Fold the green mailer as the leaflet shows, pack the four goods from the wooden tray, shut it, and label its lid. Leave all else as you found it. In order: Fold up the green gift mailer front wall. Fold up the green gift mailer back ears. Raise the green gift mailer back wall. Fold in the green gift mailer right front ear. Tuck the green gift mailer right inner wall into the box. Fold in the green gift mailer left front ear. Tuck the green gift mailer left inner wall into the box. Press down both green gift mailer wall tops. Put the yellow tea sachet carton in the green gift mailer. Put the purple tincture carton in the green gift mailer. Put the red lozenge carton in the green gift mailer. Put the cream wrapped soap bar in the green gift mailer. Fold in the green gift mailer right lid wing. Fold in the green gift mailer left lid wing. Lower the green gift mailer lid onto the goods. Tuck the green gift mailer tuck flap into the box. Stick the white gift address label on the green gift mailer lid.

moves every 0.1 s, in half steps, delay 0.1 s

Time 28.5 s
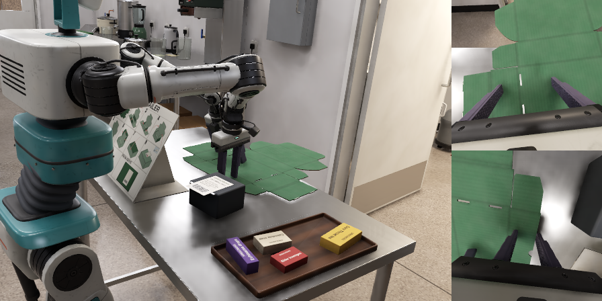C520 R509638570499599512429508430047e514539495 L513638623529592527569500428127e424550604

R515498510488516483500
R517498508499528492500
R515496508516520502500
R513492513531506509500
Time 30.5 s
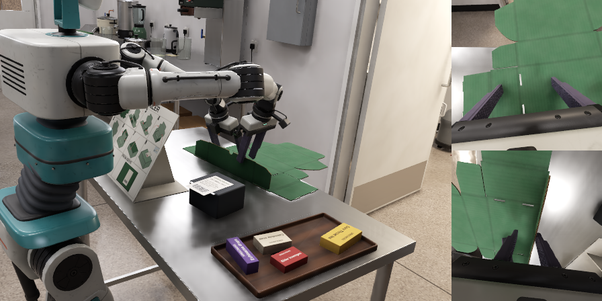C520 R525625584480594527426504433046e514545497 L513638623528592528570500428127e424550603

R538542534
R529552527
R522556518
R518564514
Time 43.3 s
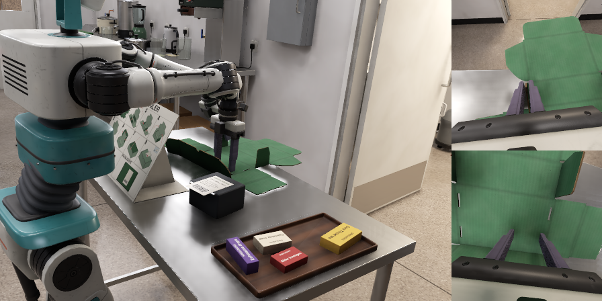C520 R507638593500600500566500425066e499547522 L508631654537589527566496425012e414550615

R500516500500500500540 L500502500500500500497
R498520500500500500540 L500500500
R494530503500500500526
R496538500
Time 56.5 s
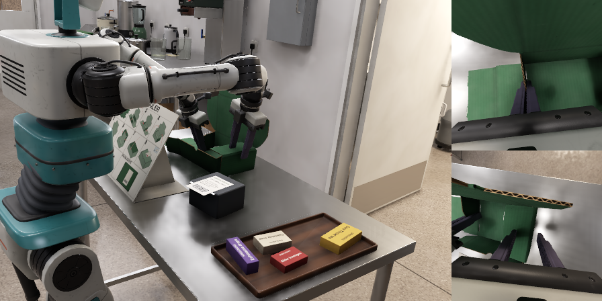C520 R518621586489596525561527425065e513539498 L485638633529592525567500426002e400542626

R494514485496536498500
R491510489496538500500
R491510489496538500500e496472500
R491510491496538500500e494472503
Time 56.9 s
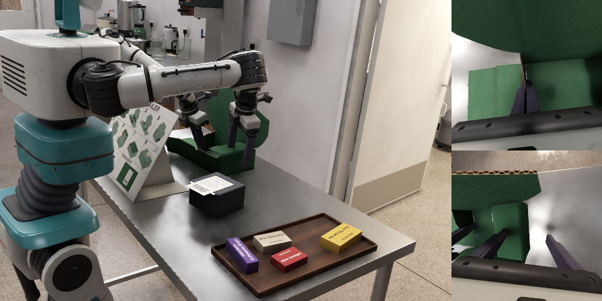C520 R517622582495596526543526414102e514536493 L485638633528592525567500426002e400542626

R489510491496538500500
R489510491496538500500
R487510493496538500500
R487510493498538500500
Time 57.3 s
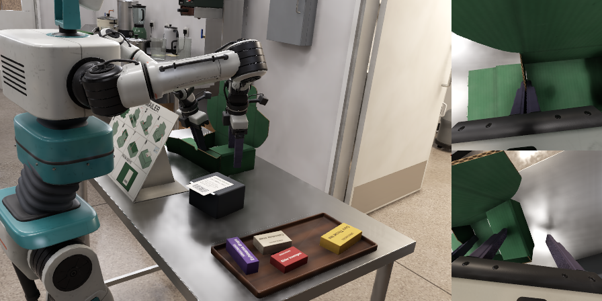C520 R514622580504596526513525404102e513530493 L485638633528592525567500426002e400542626

R487510495498538500500
R487510495496538502500
R488510497496536502500
R486510498496538502500
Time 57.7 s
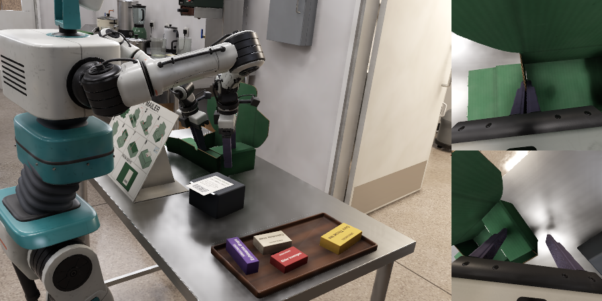C520 R511622580511596525489526404102e511526496 L485638633528592525567500426002e400542626

R486510500496538502500
R486510500496538502500
R486510502498538502500
R488510501498534502500e483490528
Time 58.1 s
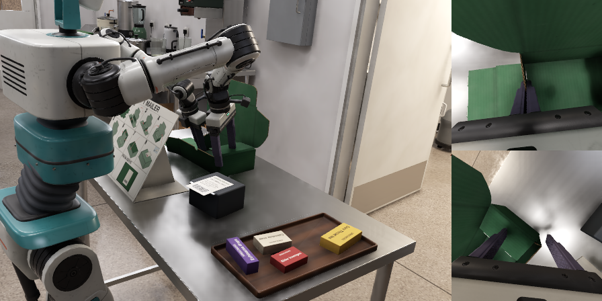C520 R507622580517596520459525412102e508523501 L485638633528592525567500426002e400542626

R494510501496522502500
hold
hold
hold
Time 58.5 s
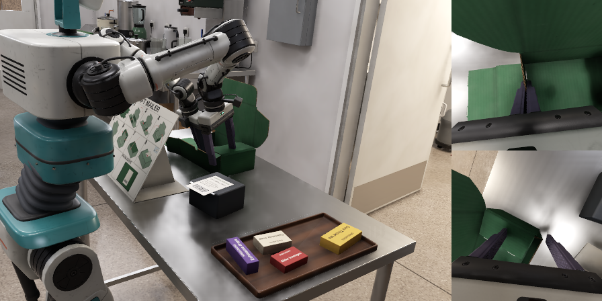C520 R505622580520596517445525420102e505521505 L485638633528592525567500426002e400542626

R507508505498498502475
R511506511498494502500
R514506515498494502500
R513504513498494500500
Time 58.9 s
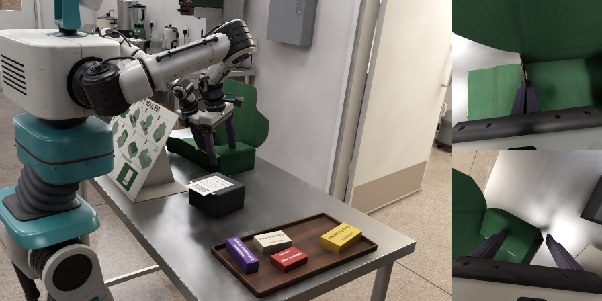C520 R505622581519597517447525419102e506522505 L485638633528592525567500426002e400542626

R509504507
R505504506
R505510506
R505514506
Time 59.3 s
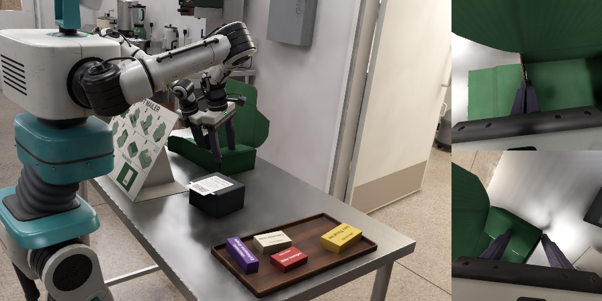C520 R506622582519597517449525417078e506523506 L485638633528593525567500426002e400542626

R505514506
hold
hold
hold
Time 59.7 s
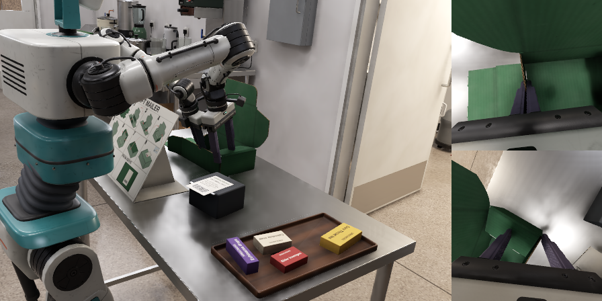C520 R506623583519597517449524417079e506523506 L485638633528593525567500426002e400542626

R508512503500486502500
R512512501500470502500
R518510500500464500500
R520508502500464500500
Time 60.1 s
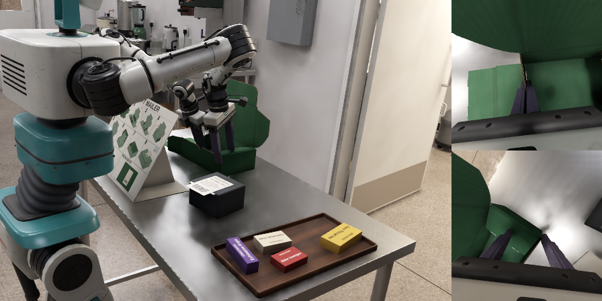C520 R507623583517597519458524412078e507524504 L485638633528593525567500426002e400542626

R521506504500464500500
R521506504500464500500
R521508504500464500500
R519508506500462500500
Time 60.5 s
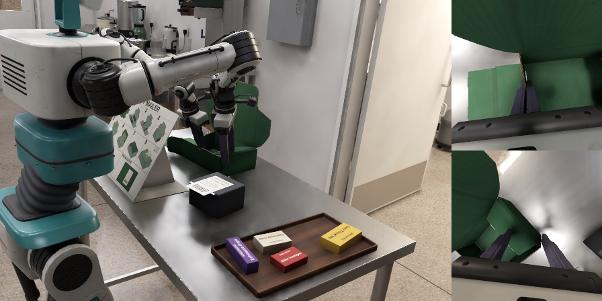C520 R509623582511597522484524404077e510527500 L486638633528593525568500426003e401542626

R519506506500464500500
R517506506500464500500
R517506506500464500500
R515506506498464500500
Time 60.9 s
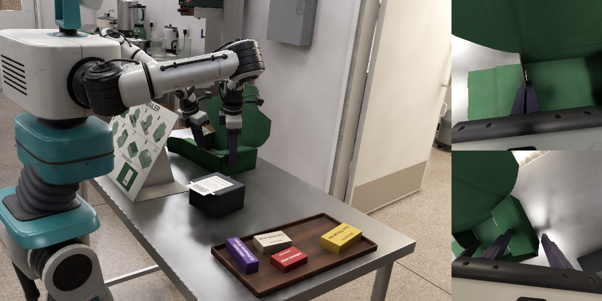C520 R512623583504597525511525404077e512532497 L486638633528593525568500426003e401542626

R515504508498464500500
R515506508500464500500
R515506508500466500500e499510508
R513506511500466500500e497512512
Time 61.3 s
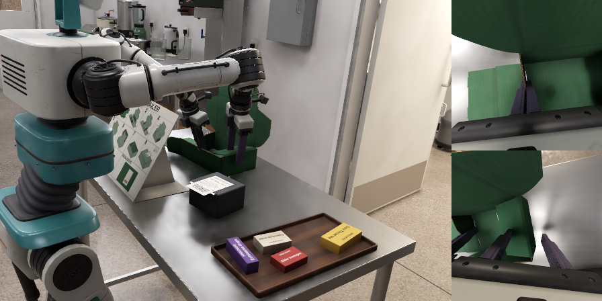C520 R514623585498597525534524409077e513536497 L486638633528593525568500426003e401542626

R512504513500464498500
R509506511498466498500
R507506507498480500500
hold
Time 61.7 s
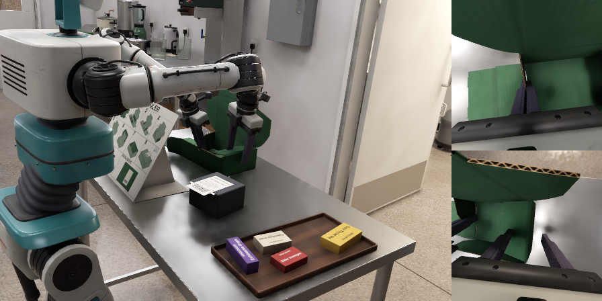C520 R516624586491597524557525422077e512539500 L486638633528593525568500426003e401542626

hold
R499502508500498498469
R495500513500494498500
R494500515496494500500
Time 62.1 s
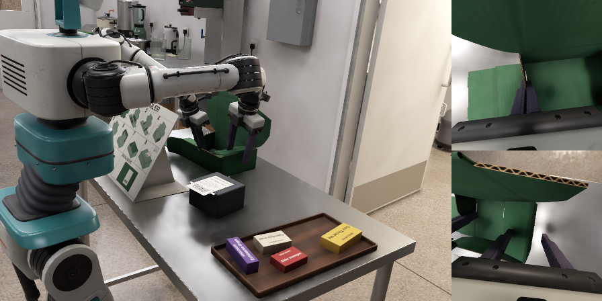C520 R517624587490597523562524426077e512540500 L486638633528593525568500426003e401542626

R493502513494498501500
R499504506494500501500
R502506504494500501500
R504512504490502501500
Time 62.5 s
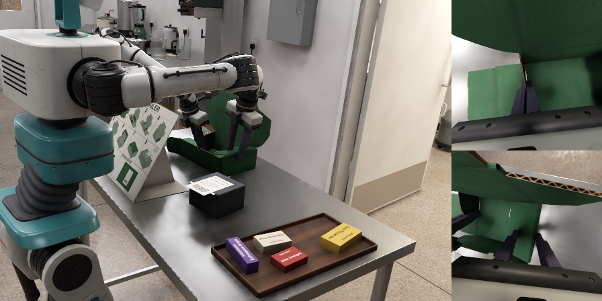C520 R515623589489597520564523427047e510540504 L486638633528593525568500426003e401542626

R505520506488502499500
R505524506485500496500
R504524504485500490500
R504518502491500491500
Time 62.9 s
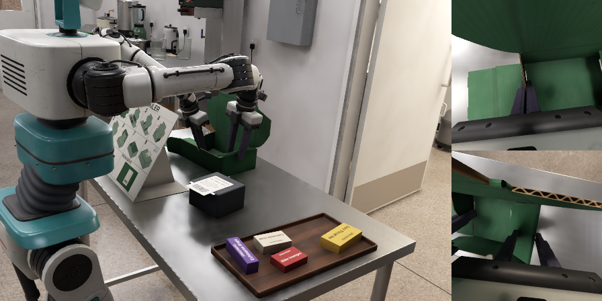C520 R515625590489599512564517425046e507542510 L486638633528593525568500426003e401542626

hold
R504512500
hold
hold
